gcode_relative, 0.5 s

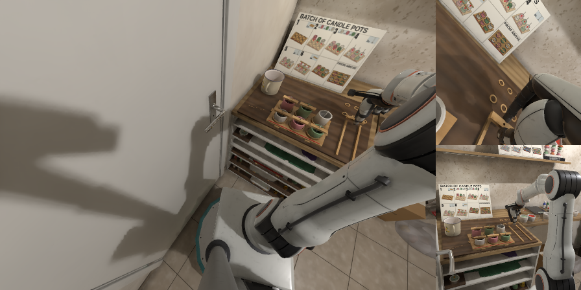R 583 -370 64, -2 -21 -98, 92 -38 6, 1, tips 22 50 176, 23 83 178, 9 62 96, -14 58 86, -30 57 77. Camera 8 169 578, 50 11 -86, 21 -98 0

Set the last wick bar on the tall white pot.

G91 G1 X-11.8 Y88.8 Z45.4 A0.0 B0.0 C0.0 S0.3
M100 (middle) 0.1 0.5 -2.6
M100 (ring) -0.9 1.3 -2.4
M100 (little) -0.5 1.3 -2.0
